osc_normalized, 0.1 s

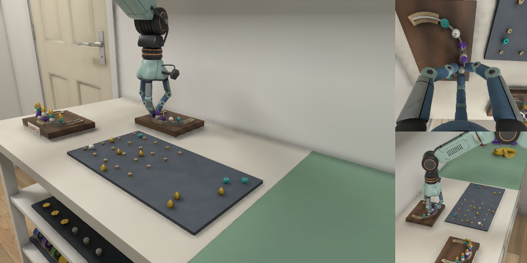R 611 225 67, 1 0 -100, -88 47 0, 15, tips 0 -15 146, 14 8 146, -14 8 146. Base. Camera 57 -414 303, 72 60 -35, 65 -76 4

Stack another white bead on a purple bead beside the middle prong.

[0.000, 0.000, 0.000, 0.000, 0.000, 0.000, 0.72, 0.000, -0.007, 0.000, 0.000, 0.000, 0.000, 0.000, 0.000, 0.000, 0.000, 0.000, 0.000]
